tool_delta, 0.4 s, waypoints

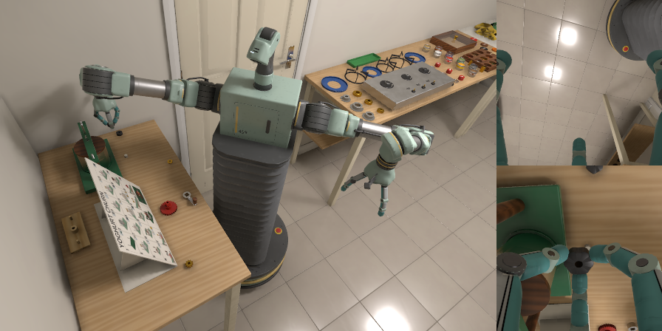R -553 949 1094, 0 100 0, 100 0 -5, 26, tips 0 -21 146, 18 10 146, -18 11 146. L 476 827 660, 0 100 0, -97 0 23, 142, tips 0 82 147, 71 -41 147, -71 -41 147. Base. Camera 1113, 5 73 68, 100 -7 0

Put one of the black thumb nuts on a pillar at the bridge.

R485441435500500435485t500512494i484491492m516490492 L500500500 B500500500
